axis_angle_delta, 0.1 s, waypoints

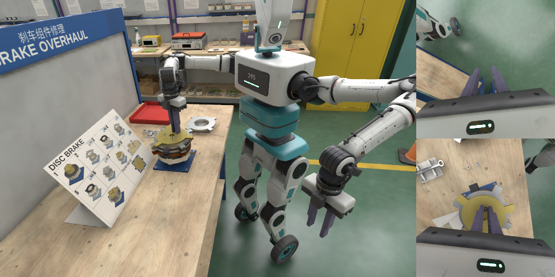R 470 -132 158, 0 0 -100, -37 93 0, 12. L 299 521 68, -1 1 -100, 0 100 1, 36. Base. Camera 792 772 707, -40 -74 -54, -86 50 -6

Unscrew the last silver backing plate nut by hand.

right position: 0.0 0.0 0.1; rotation: 0.01 -0.02 1.00 4.6; gripper: 2.0
left position: -0.1 0.0 0.1; rotation: -0.47 -0.86 0.21 0.7
base: 0.0 0.0 0.0
